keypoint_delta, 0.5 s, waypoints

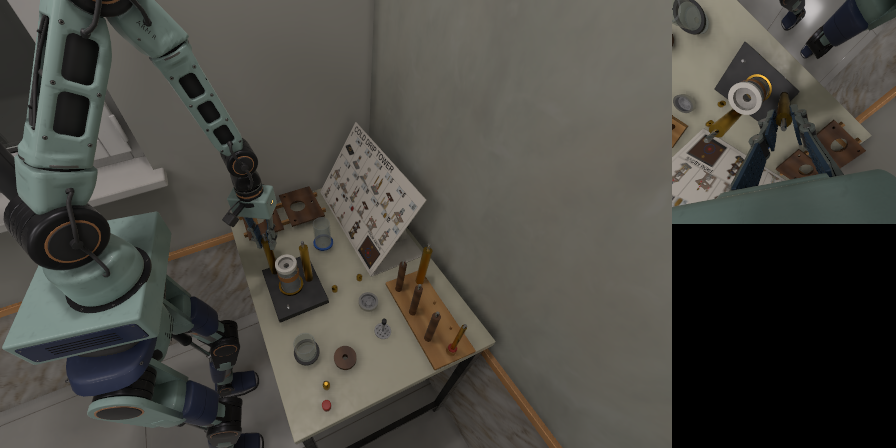R -221 701 573, 1 100 -1, -98 1 18, 24. Base. Camera 874, -3 74 67, 100 4 0

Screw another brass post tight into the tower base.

R500501501462500486538500510 B500500500
